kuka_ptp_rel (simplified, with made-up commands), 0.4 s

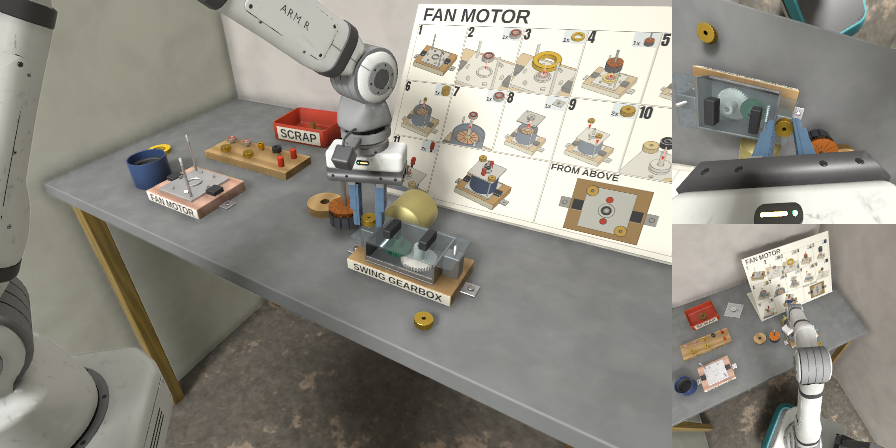R joints 64 24 106 0 51 -40, 284 -453 79, 0 0 -100, 40 92 0, 24. Torso joints 498. Base. Camera -285 -359 461, 82 -6 -56, -12 -99 -8

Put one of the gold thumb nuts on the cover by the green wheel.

PTP_REL {A1 -0.07, A2 0.23, A3 -0.34, A4 -0.16, A5 0.54, A6 51.33}
GRIP(13.4)
